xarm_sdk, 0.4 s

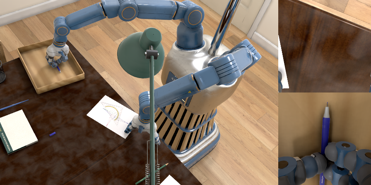R 643 -448 25, 20 -3 -98, 97 -15 20, 0, tips 0 -9 108, 15 10 111, -16 9 112. L 552 132 24, -2 6 -100, -40 92 6, 115, tips 0 72 116, 15 -71 117, -15 -70 118. Camera 1138 578 1175, -48 -42 -77, -76 63 13
right.set_servo_cartesian([643.2, -447.6, 24.6, 168.4, -0.3, 81.3])
right.set_gripper_position(0)
right.move_thumb(0.0, -9.4, 108.3)
right.move_index(15.5, 9.7, 111.2)
right.move_middle(-15.6, 8.9, 112.4)
left.set_servo_cartesian([552.1, 131.9, 24.0, 176.7, 0.3, -156.6])
left.set_gripper_position(850)
left.move_thumb(0.0, 71.8, 115.6)
left.move_index(15.0, -71.3, 117.1)
left.move_middle(-14.8, -70.5, 117.6)

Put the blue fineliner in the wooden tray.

right.set_servo_cartesian([643.6, -447.6, 24.0, 168.4, -0.3, 81.3])
right.move_thumb(0.0, -7.4, 106.3)
right.move_index(15.5, 8.0, 110.0)
right.move_middle(-15.6, 3.9, 108.5)
left.set_servo_cartesian([551.8, 132.0, 21.6, 176.0, 0.1, -156.7])
left.move_thumb(0.0, 72.0, 115.6)
left.move_index(15.9, -68.5, 117.9)
left.move_middle(-15.9, -70.6, 117.3)
